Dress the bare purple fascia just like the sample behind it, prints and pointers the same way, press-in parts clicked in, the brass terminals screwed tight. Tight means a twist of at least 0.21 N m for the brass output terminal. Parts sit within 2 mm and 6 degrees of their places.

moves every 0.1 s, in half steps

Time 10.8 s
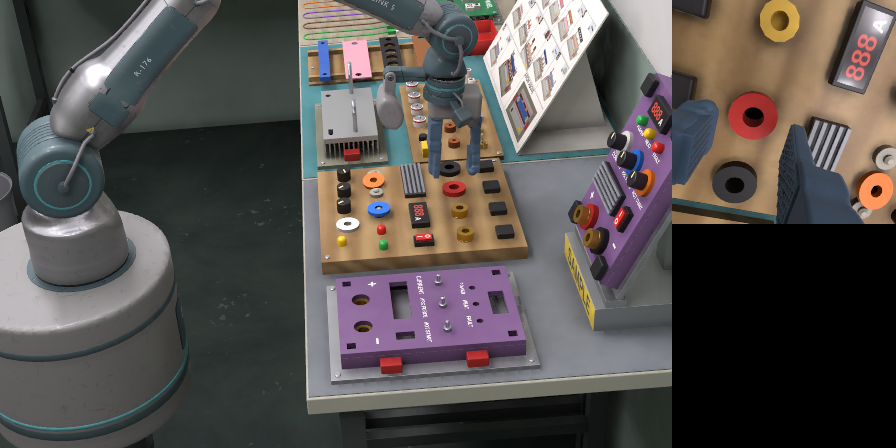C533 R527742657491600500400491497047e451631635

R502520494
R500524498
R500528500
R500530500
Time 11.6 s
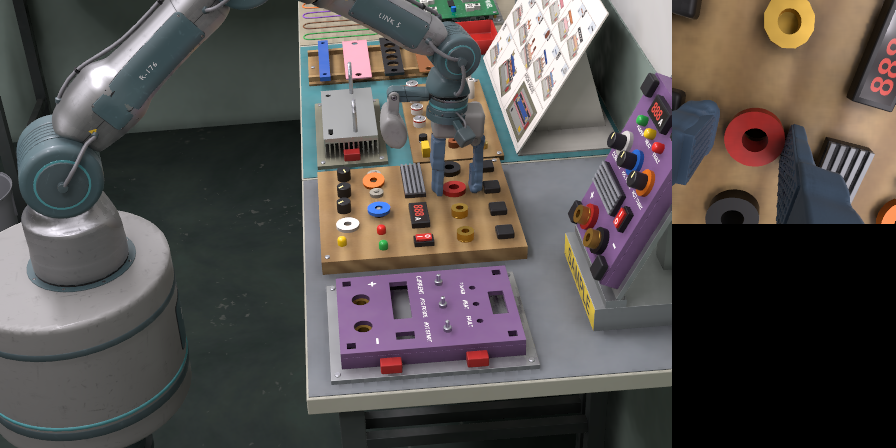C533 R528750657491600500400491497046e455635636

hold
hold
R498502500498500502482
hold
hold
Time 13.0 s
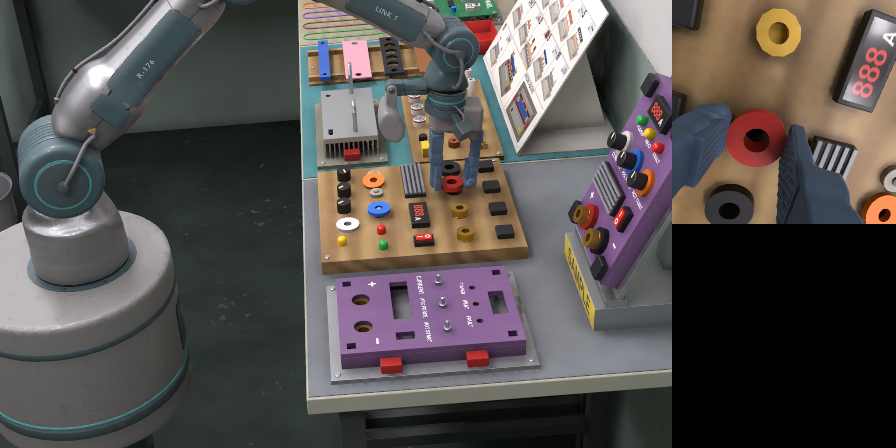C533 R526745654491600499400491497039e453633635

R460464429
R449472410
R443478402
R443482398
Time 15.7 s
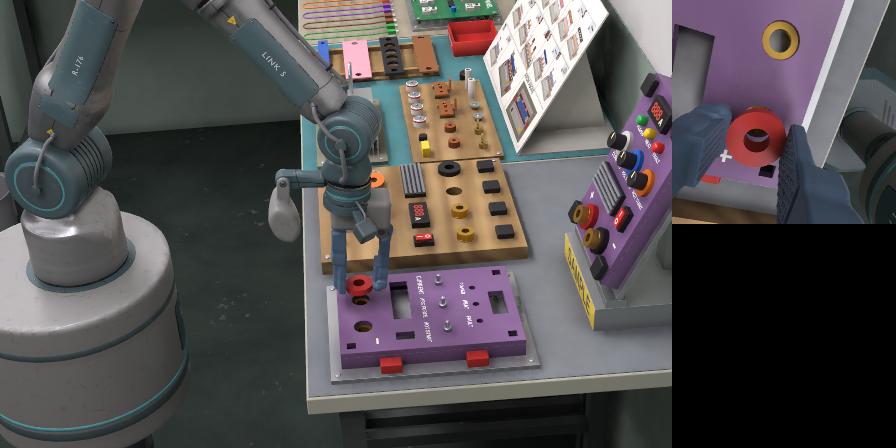C533 R486742581491600499400491497039e426612602

R500508498
R498512498
R498512500
R498510502
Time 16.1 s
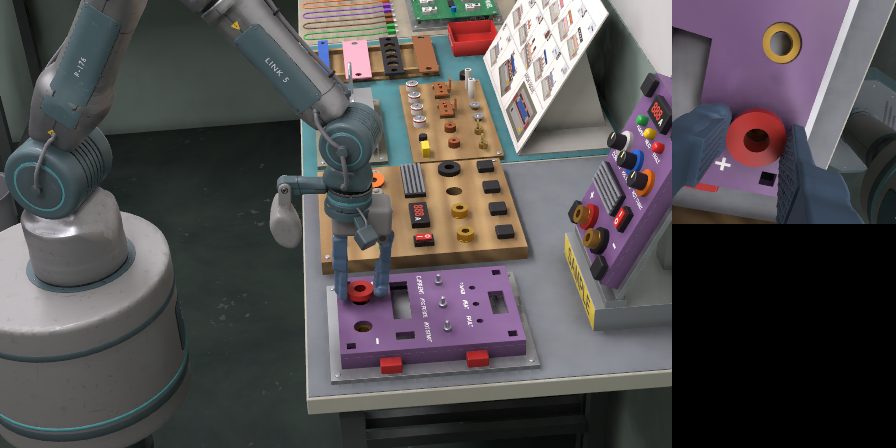C533 R486744580491600499400491497039e427613601

R498510502
hold
hold
hold
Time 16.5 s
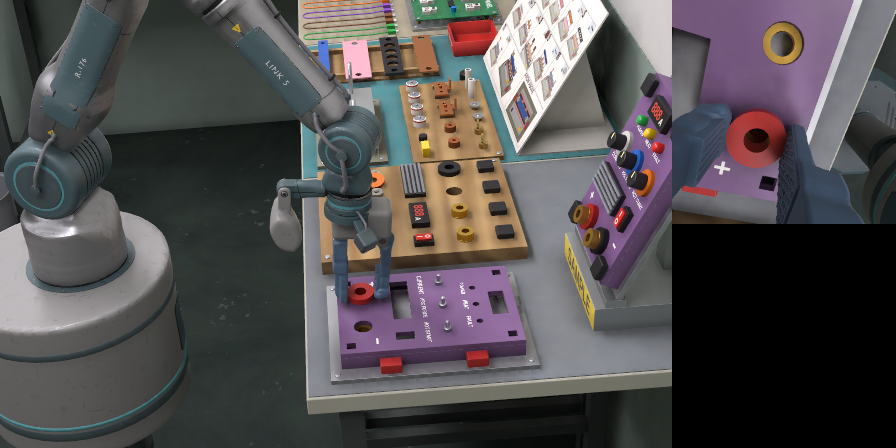C533 R486745580492600499400492497039e428613601

R496502500498500500500
R494502500494500500500
R494502500
hold
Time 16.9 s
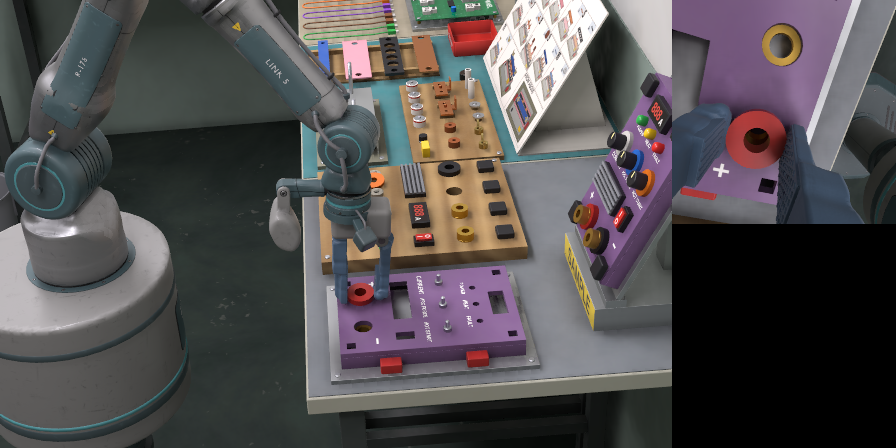C533 R486745580492600497400492497039e428613602

R496502502
R496502502500500502500
hold
hold
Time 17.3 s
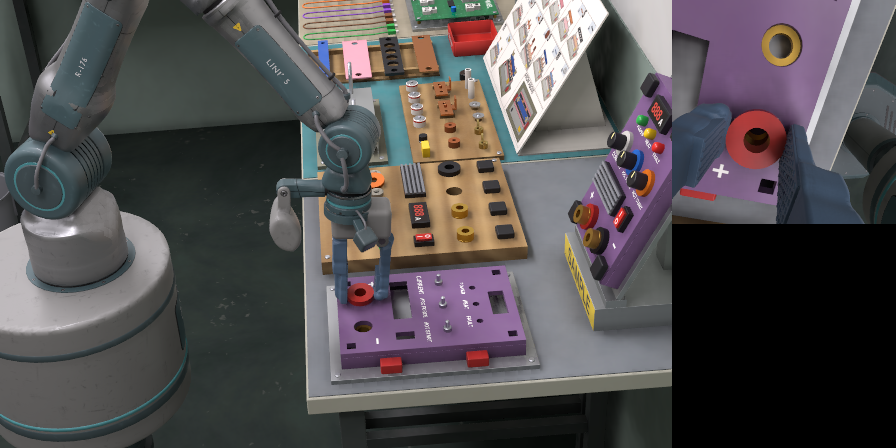C533 R486745580492600497400492497039e428613602

R498500500486500502500
R498500500472500501500
R502500502476500499500
R502498504
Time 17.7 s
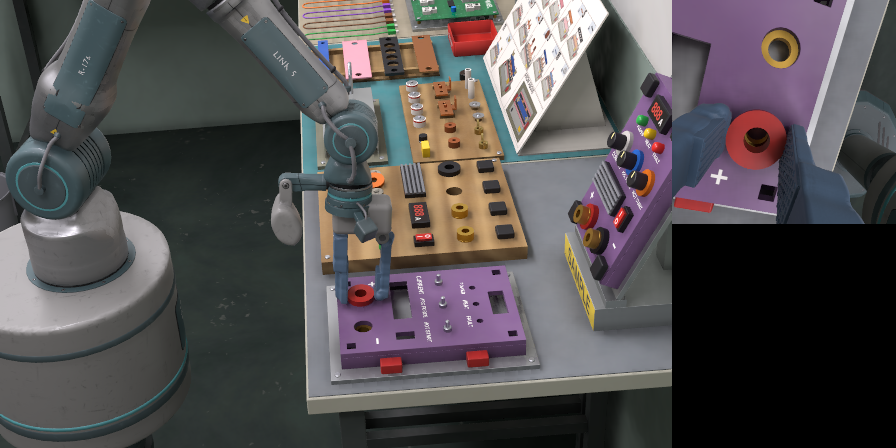C533 R486746580491598485400491498039e429613605

R500496506
hold
R496496506
R496496504
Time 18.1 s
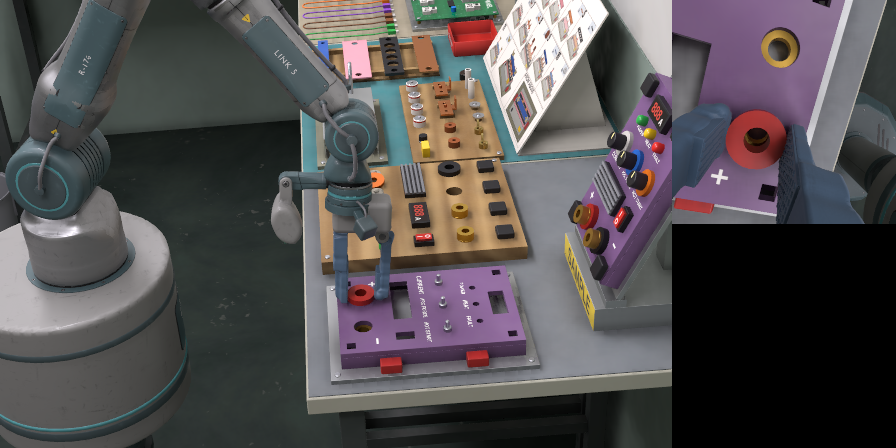C533 R486746580491598483400491499039e428613605

R496498500
R498498498
hold
R500496502
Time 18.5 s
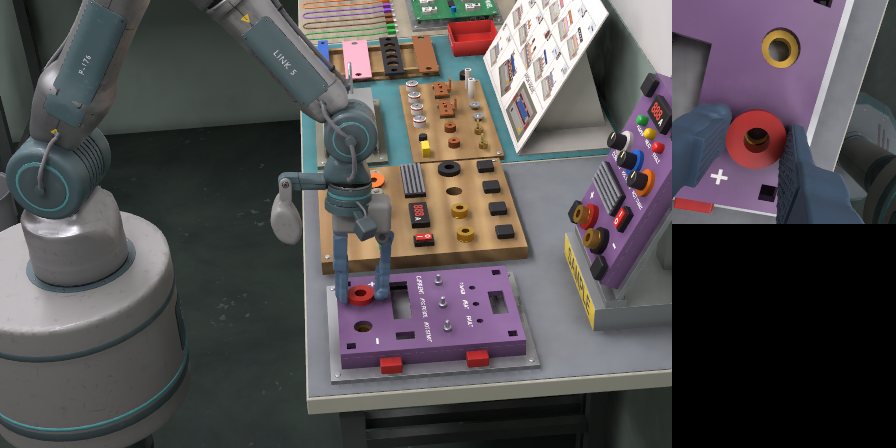C533 R486746580491598484400491499039e428613605

hold
hold
hold
R498500502
R498500502500500500510
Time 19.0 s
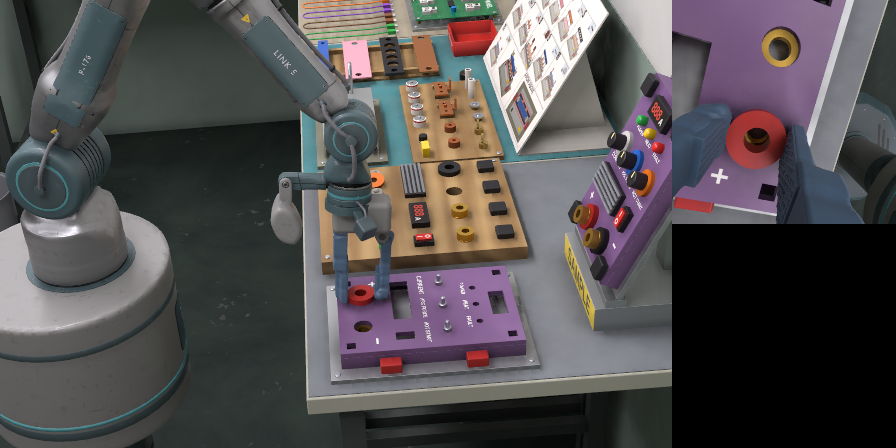C533 R486746580491598484400491499039e429613605

R498500502500500500505
hold
hold
hold
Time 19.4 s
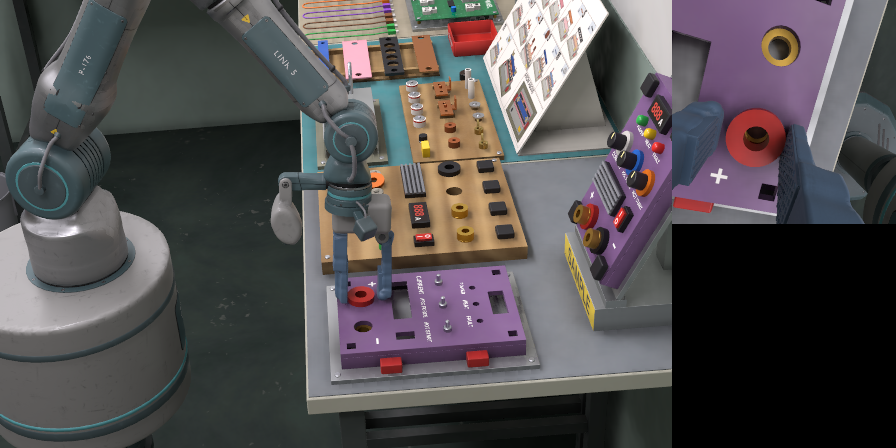C533 R486746580491598484400491499044e429613605

hold
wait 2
R498488502
R498476506
R507468528502500500500
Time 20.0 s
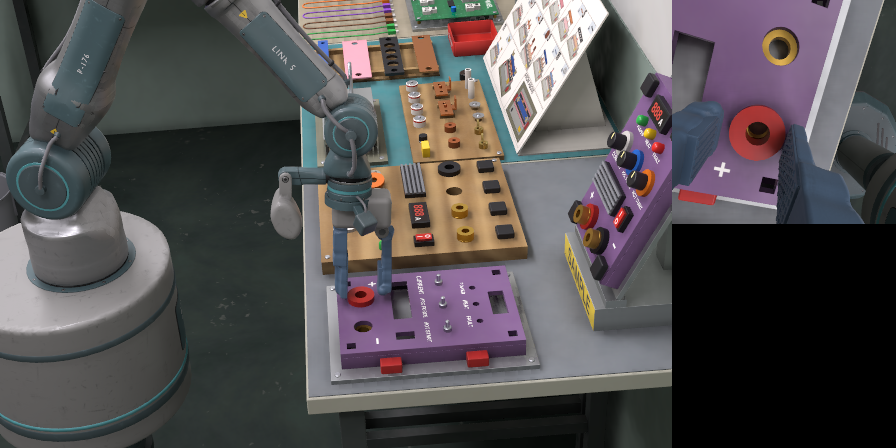C533 R486743581491598484400491499044e427612606

R521470554502500500504
R534476581504500500500
R542482599506500500500
R544488607506500500500
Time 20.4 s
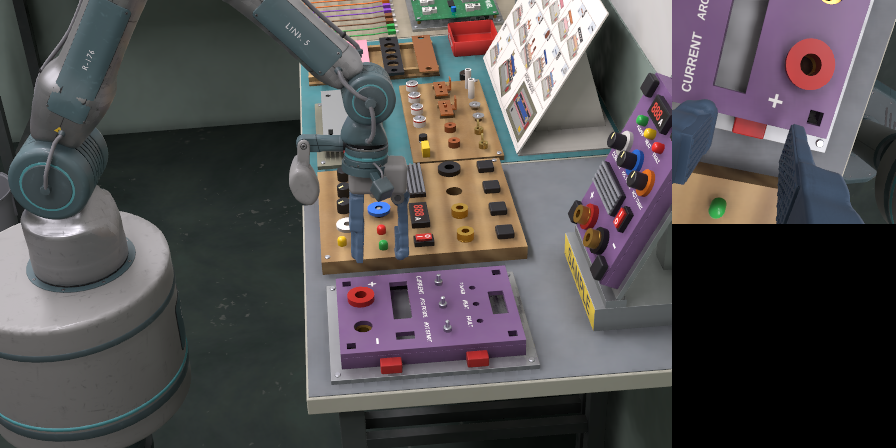C533 R494739598491599486400491498048e428612611

R543492609506500500500
R543496609506500498500
R545496611508500498500
R545498611508500500500
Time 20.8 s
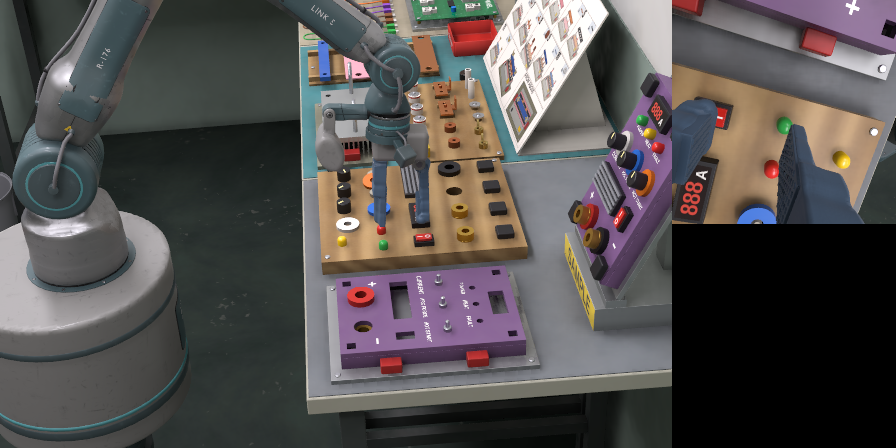C533 R503738621491599490400491498048e434615620

R547500609508500500500
R545502609508500498500
R545502609
R545504609506500498500
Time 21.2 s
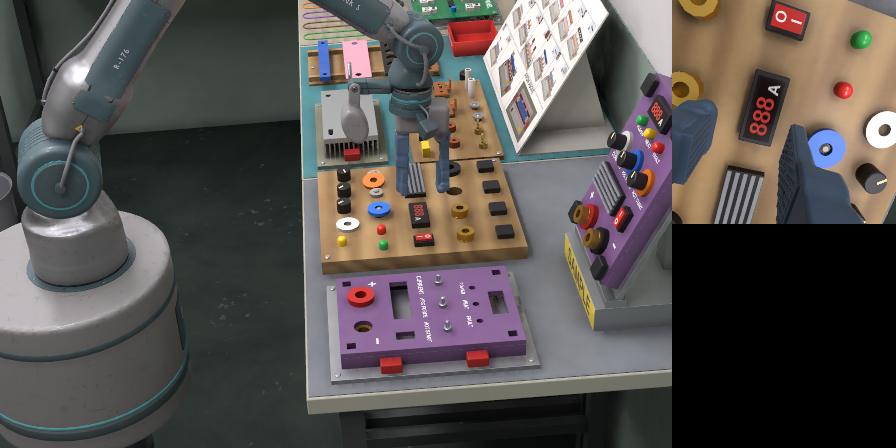C533 R513739643491599493400491498048e441621629

R545508609508500500500
R545510607508500500500
R544512603508500498500
R538514591506500498500
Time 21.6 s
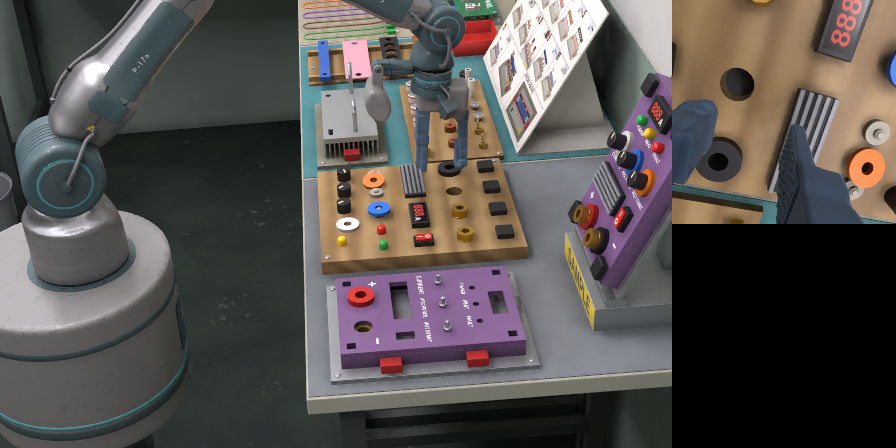C533 R523741665491600497400491497048e449630639

R530516573506500498500
R519516546
R509516524
hold
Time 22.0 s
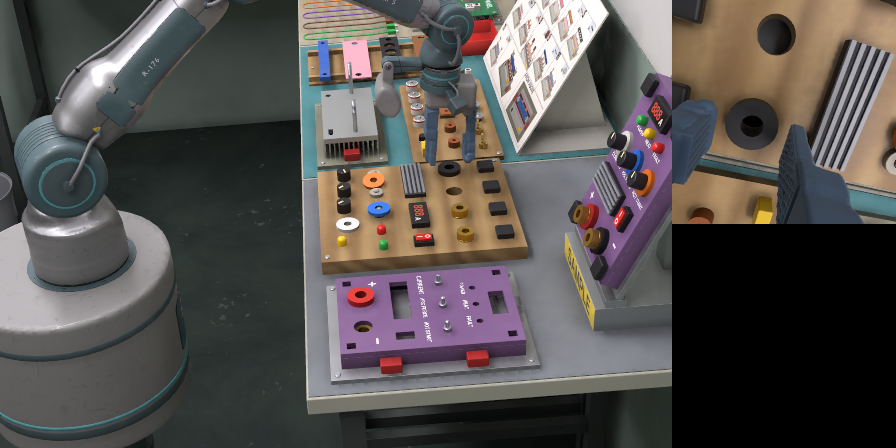C533 R526745674491600499400491497048e453636644

R500502500
hold
hold
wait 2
R500496498
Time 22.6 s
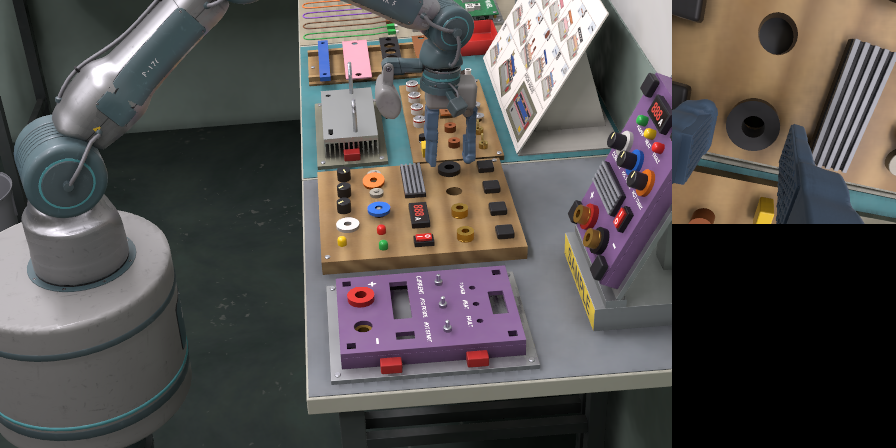C533 R526745674491600499400491497048e453636644

R500496496
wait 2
R498498500
hold
R498506500
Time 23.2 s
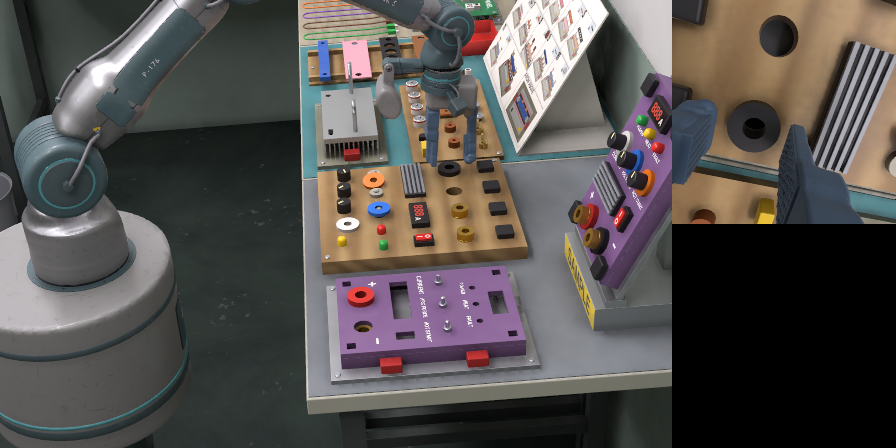C533 R527745674491600500400491497048e453636644

R498512498
R498518498
R500516498
R500512500
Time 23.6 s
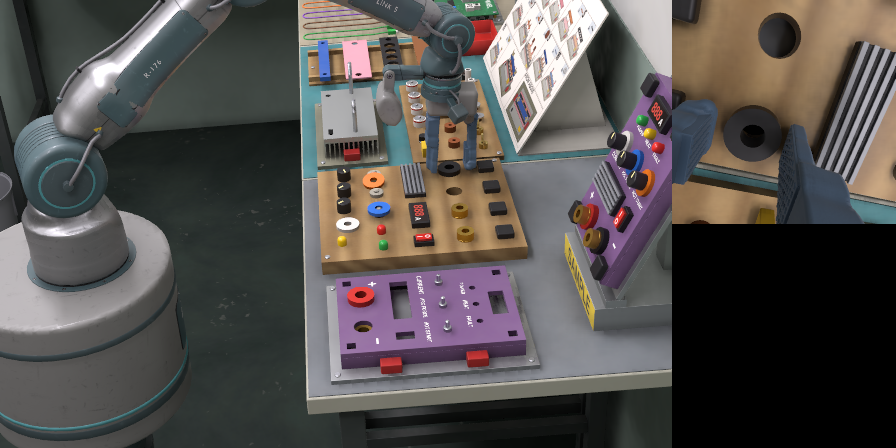C533 R527749673491600499400491497048e455638644

R502508500
hold
hold
hold
R498500500500500502482
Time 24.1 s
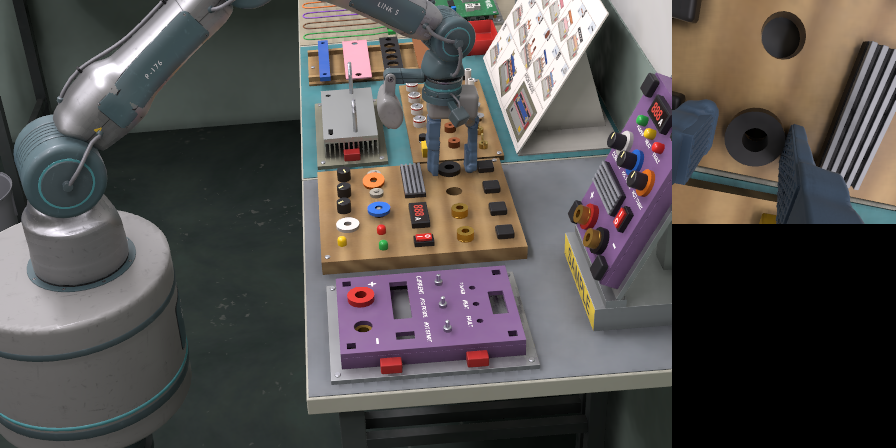C533 R527750674492600500400492497047e455638644

hold
hold
hold
hold
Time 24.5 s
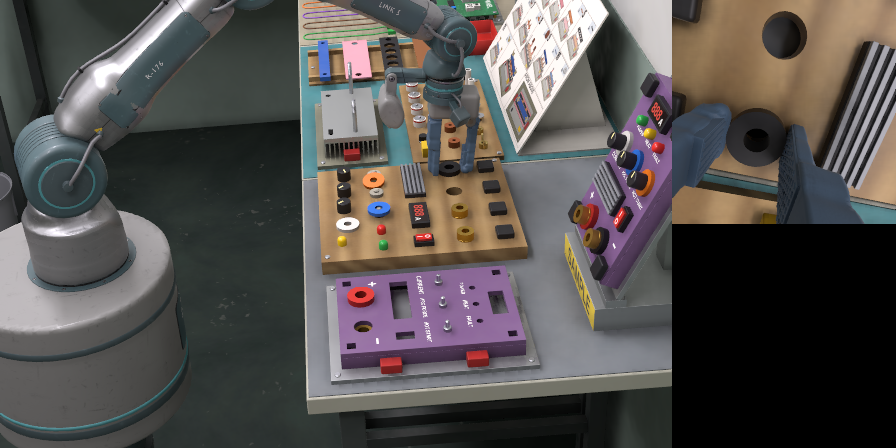C533 R527750674491600500400491497039e455639644

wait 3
R498488498
R496478496
R491466478
R481466454
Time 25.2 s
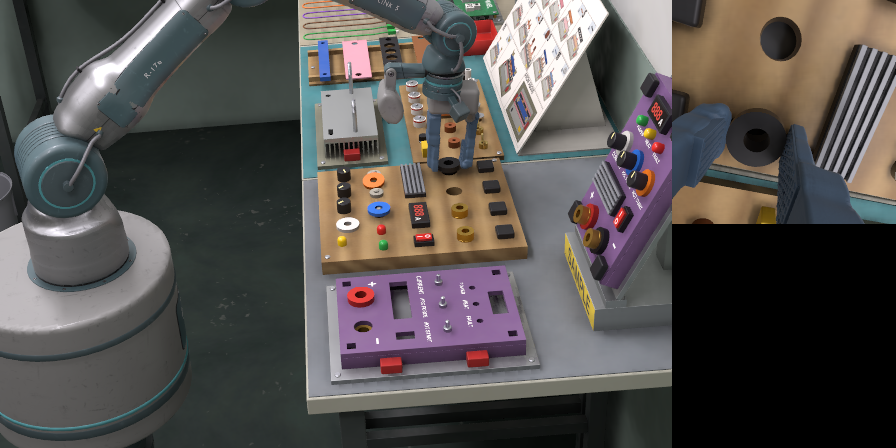C533 R527747673491600500400491497039e454637643

R472468427
R464476409
R460482399
R460486397
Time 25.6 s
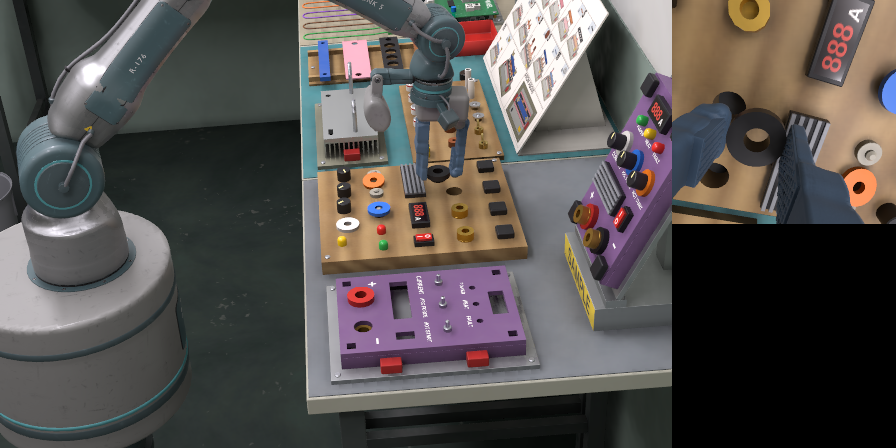C533 R521742657491600500400491497039e447627634

R460488397
R460488395
R458490395
R458492395
